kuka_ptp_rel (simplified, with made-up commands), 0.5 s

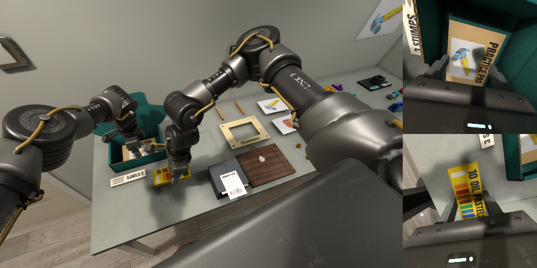R joints 90 18 -113 118 -56 -16 -75, 418 -64 91, 6 24 -97, 99 -17 1, 58. L joints 83 -13 -127 39 -60 22 53, 619 28 31, 0 0 -100, 99 -12 0, 92. Torso joints 760. Base. Head -26 52. Camera 119 -33 670, 56 -27 -78, -44 -90 0

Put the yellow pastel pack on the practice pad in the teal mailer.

R: PTP_REL {A1 0.01, A2 0.00, A3 0.01, A4 -0.07, A5 0.00, A6 0.08, A7 -0.05}
R: GRIP(53.5)
L: PTP_REL {A1 7.81, A2 3.93, A3 6.39, A4 10.15, A5 -5.58, A6 -1.41, A7 1.81}
L: GRIP(48.8)
